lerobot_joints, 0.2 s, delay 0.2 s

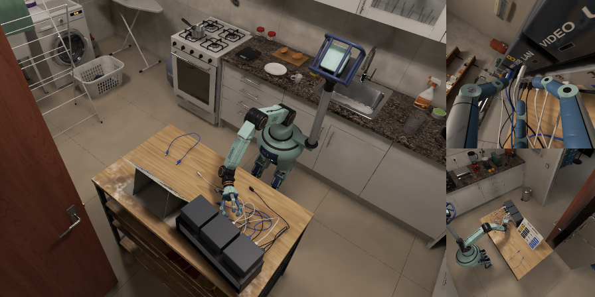R joints 1 50 90 123 64 24, 702 170 153, 67 73 -11, -3 -11 -99, 45, tips 0 -31 147, 27 15 147, -26 15 146. Torso joints 291. Base. Camera 1480 641 1574, -56 -41 -72, -64 77 6
{"j1.pos": 1.4, "j2.pos": 50.2, "j3.pos": 90.1, "j4.pos": 123.3, "j5.pos": 63.7, "j6.pos": 24.3, "grip.pos": 32, "thumb_x.pos": 0.0, "thumb_y.pos": -30.9, "thumb_z.pos": 146.7, "index_x.pos": 26.5, "index_y.pos": 15.5, "index_z.pos": 146.7, "middle_x.pos": -26.2, "middle_y.pos": 15.2, "middle_z.pos": 146.2, "t1.pos": 290.9, "forward.pos": 0.0, "left.pos": 0.0, "turn_left.pos": 0.0}

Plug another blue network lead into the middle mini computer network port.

{"j1.pos": 2.6, "j2.pos": 43.8, "j3.pos": 93.7, "j4.pos": 115.0, "j5.pos": 55.8, "j6.pos": 16.0, "grip.pos": 32, "thumb_x.pos": 0.0, "thumb_y.pos": -31.0, "thumb_z.pos": 146.9, "index_x.pos": 25.9, "index_y.pos": 15.0, "index_z.pos": 146.5, "middle_x.pos": -25.7, "middle_y.pos": 15.7, "middle_z.pos": 146.4, "t1.pos": 290.9, "forward.pos": 0.3, "left.pos": 0.0, "turn_left.pos": 0.0}
